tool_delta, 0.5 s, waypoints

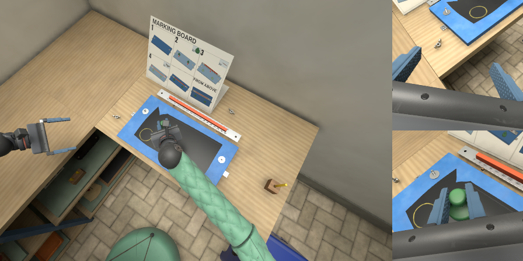R -159 708 299, -28 51 81, 94 -1 33, 25. L -532 676 240, 76 53 37, 19 36 -91, 110. Camera 820, -2 94 35, 100 2 0

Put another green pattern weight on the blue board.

R485404526516500491475 L500500500500500500500
